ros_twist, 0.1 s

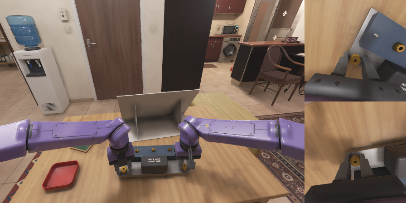R 498 -135 34, 1 0 -100, -6 100 0, 26. L 484 121 34, 0 -1 -100, 33 -95 1, 37. Base. Camera 125 0 568, 86 0 -50, 0 -100 0

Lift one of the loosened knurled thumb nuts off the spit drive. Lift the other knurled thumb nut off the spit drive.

right_twist: {linear: {x: 0.000, y: 0.000, z: 0.000}, angular: {x: 0.00, y: 0.00, z: 0.00}}
right_gripper: {position: 0.037}
left_twist: {linear: {x: 0.000, y: 0.000, z: 0.000}, angular: {x: 0.00, y: 0.00, z: 0.00}}
left_gripper: {position: 0.042}
cmd_vel: {linear: {x: 0.000, y: 0.000}, angular: {z: 0.00}}
